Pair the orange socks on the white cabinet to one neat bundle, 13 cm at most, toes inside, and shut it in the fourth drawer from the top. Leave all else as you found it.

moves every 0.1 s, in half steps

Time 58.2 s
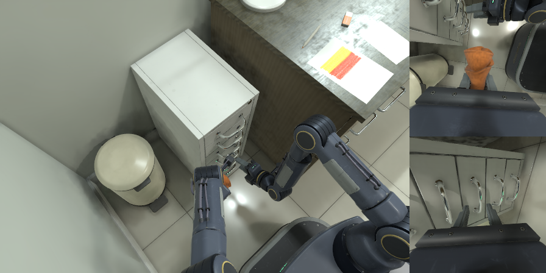C566 R529795348442551564536586464040e574691334 L504747306510599510572500430025e500642237

R497518506503506508500 L503508500
R500508503502504504500 L501502499500502500500
R500502500
hold
hold
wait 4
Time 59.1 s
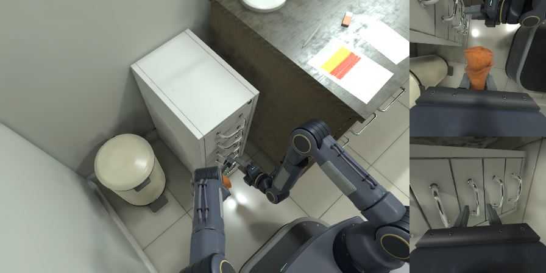C566 R529798349442547566531588464040e574696334 L504748306511599511571500430025e500642238

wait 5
R497502503
R493504507
R488510513
R482514519
R477518525
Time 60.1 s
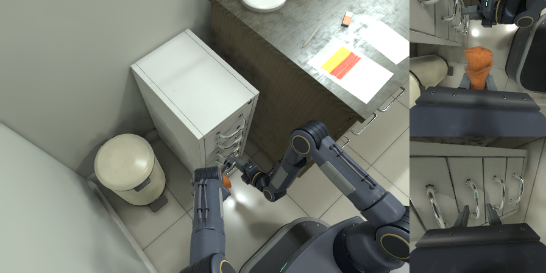C566 R526800352442547567531588464040e574698334 L504748306511599511571500430025e500642238

R474518528
R474518525
R478514521
R486508515
R492506509500498500500
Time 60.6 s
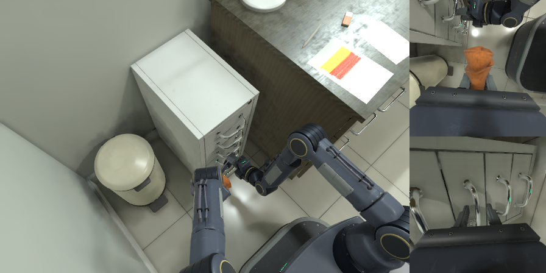C566 R520804358442547567531588464040e573702334 L504748306511599511571500430025e500642238

R496502504
hold
hold
R500498500501500501460
hold
hold
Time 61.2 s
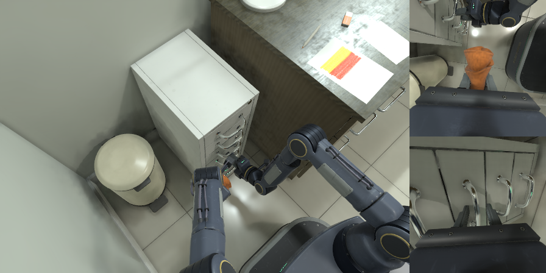C566 R519805359441547566531588465040e573703334 L504748306511599511571500430025e500642238

hold
hold
hold
hold
hold
R505500494 L504502501
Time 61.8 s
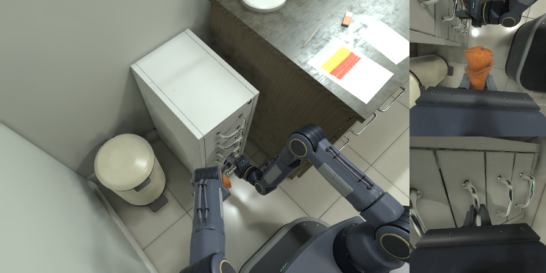C566 R519805359441546566531589465012e574703334 L504748306511599511571500430025e500642238

R511500488499500499500 L509508505
R522500477497500497500 L515516511
R533500462496500496500 L522524518
R546500447493500493500e499488499 L534536529
R556502437488500489500e497482497 L542546537e515532555
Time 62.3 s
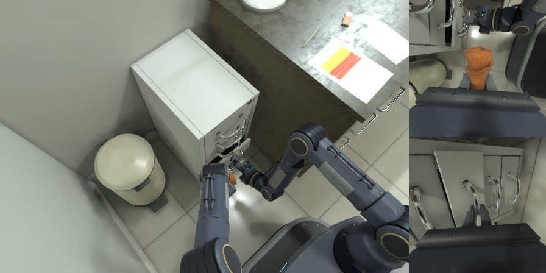C566 R527805350443551564533586461012e574702334 L510755312511599510571500429025e501645245

R563502430485500486500 L551554542e522542559
R568504424482500484500 L558560546e528550564
R570504423481500482500 L558556552501502501500e531548567
R571504421480500481500 L558560549500504503500
R572504420478500480500 L558560549500506503500
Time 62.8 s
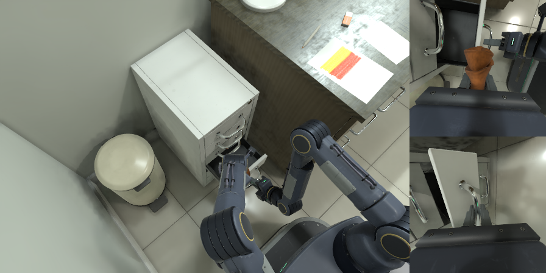C566 R545806330452568555545573449012e574697334 L526771325510599510570500428025e509658262

R571504421480500481500 L557558548500506503500
R564504428482500484500 L552552543499506501500
R555504439484500485500 L544544538499506501500
R541504456488500489500 L532530527
R527502471491500492500 L520518516501502501500
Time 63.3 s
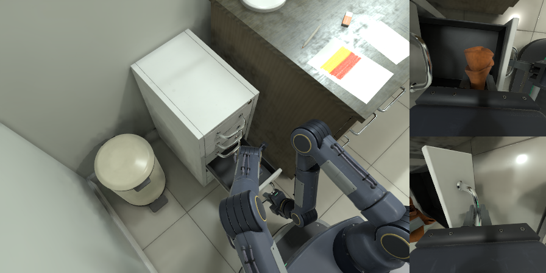C566 R559806314460580545553560440012e575697335 L537783335509599508566500425025e519671274

R514502485 L510508507501502501500
hold
L500498500
hold
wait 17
L500510500
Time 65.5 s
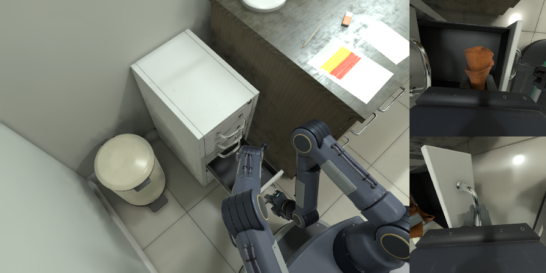C566 R560806313461581544553559439012e575697335 L538785335509599508566501425025e520672275

L500526500
L499546499
L500562500
L500574500
L501572499
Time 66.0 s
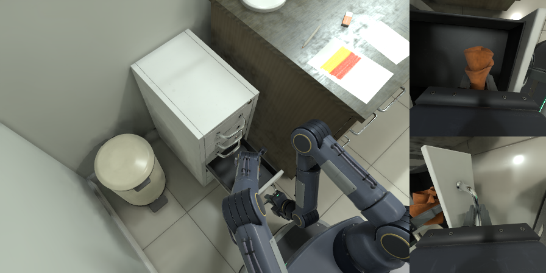C566 R560806313461581544553559439012e575697335 L538800335509599508566500425025e521683278

L501562499
L500546500
L499530499
L500516500501500499540
L500506500500500500540
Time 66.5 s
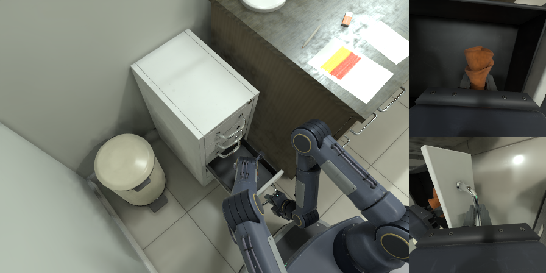C566 R560806313461581544553559439012e575697335 L538810335509599508566500425025e521693280

L500502500500500500540
L500498500500500500540
L501498499500500500539
hold
L500498500
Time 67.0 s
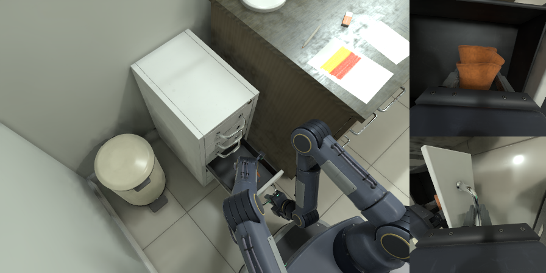C566 R560806313461581544553559439012e575697335 L538810335509599508566500425078e522693280

hold
hold
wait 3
L500490500
L501476499
L501458499
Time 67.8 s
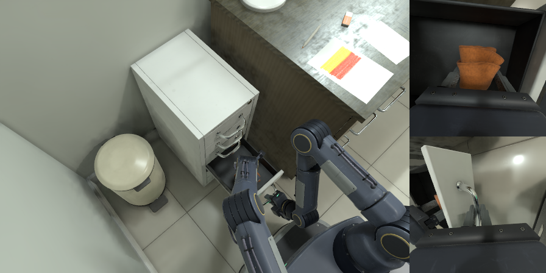C566 R560806313461581544553559439012e575697335 L538807335509599508566500425078e521691279

L500444497
L499428499
L500420500
L501426499
L501436499
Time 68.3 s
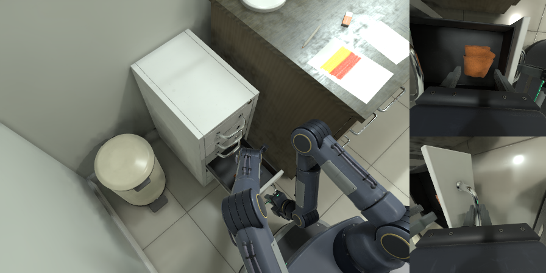C566 R560806313461581544553559439012e575697335 L538788335509599508566500425078e520676276

L500454497
L500470500
L500486500
hold
hold
hold
